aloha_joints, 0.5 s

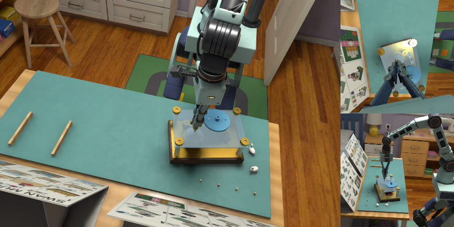R joints -13 23 -16 103 7 55 69, 502 -1 160, 0 0 -100, -96 -27 0, 3. Torso joints 279. Base. Camera 980 -31 772, -61 -7 -79, -22 97 9
[-0.219, 0.396, -0.272, 1.804, 0.123, 0.959, 1.196, 0.02, 0.279, 0.000, 0.000, 0.000]

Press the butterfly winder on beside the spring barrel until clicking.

[-0.215, 0.411, -0.269, 1.819, 0.129, 0.929, 1.190, 0.00, 0.279, 0.000, 0.000, 0.000]
